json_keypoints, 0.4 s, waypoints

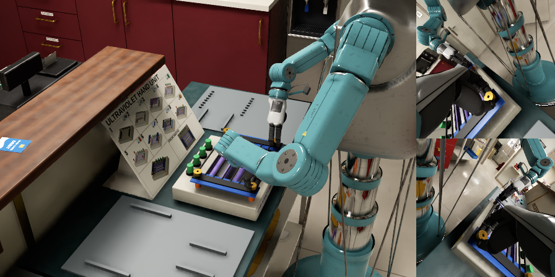R 285 -47 117, -1 -1 -100, -4 100 -1, 18, tips 14 32 124, 25 64 125, 6 65 125. L 286 206 119, 1 0 -100, 16 99 1, 18, tips 16 -32 123, 24 -65 125, 6 -64 124. Base. Camera -67 1319 1070, 33 -76 -56, -92 -39 -2
{"right": {"points": [285.8, -46.6, 237.4, 285.6, -66.3, 117.5, 284.0, -28.6, 117.3], "thumb": [14.1, 31.5, 123.7], "index": [24.6, 63.9, 125.2], "middle": [6.5, 64.7, 124.8]}, "left": {"points": [284.0, 206.0, 238.9, 288.6, 225.3, 119.0, 282.5, 187.6, 118.8], "thumb": [16.1, -31.7, 123.5], "index": [23.6, -65.5, 125.2], "middle": [6.0, -64.3, 124.4]}, "base": [0.0, 0.0, 0.000]}

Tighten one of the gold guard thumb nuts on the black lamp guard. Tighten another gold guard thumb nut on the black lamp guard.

{"right": {"points": [284.7, -44.9, 237.4, 274.1, -52.4, 117.5, 292.7, -37.9, 117.2], "thumb": [16.7, 39.3, 121.8], "index": [22.7, 59.5, 124.1], "middle": [6.5, 60.0, 123.9]}, "left": {"points": [284.3, 205.4, 238.0, 295.6, 210.4, 118.1, 274.6, 200.5, 117.9], "thumb": [16.0, -41.5, 120.6], "index": [22.5, -58.5, 123.2], "middle": [6.1, -58.8, 122.4]}, "base": [0.0, 0.1, 0.000]}
